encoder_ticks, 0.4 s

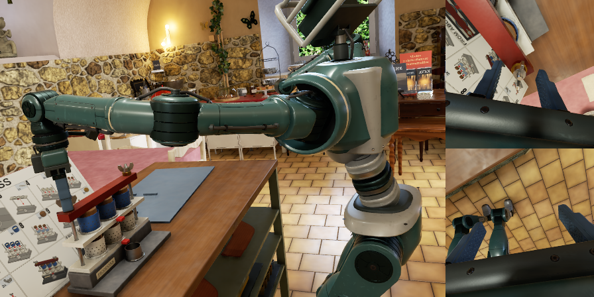R joints -28 116 18 125 102 -67 43, 349 -329 982, 0 0 -100, 0 -100 0, 110. L joints 116 67 -111 59 -83 98 49, 469 572 1080, 0 0 -100, -85 53 0, 52. Torso joints 412. Base. Camera -255 984 1341, 56 -79 -25, -83 -55 -13
1729,3365,2253,3474,3213,1282,2537,110,3372,2808,789,2724,1098,3165,2611,52,412,0,0,2048

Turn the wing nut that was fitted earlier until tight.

1729,3365,2253,3474,3213,1282,2537,110,3366,2808,798,2721,1095,3166,2479,5,412,0,0,2048
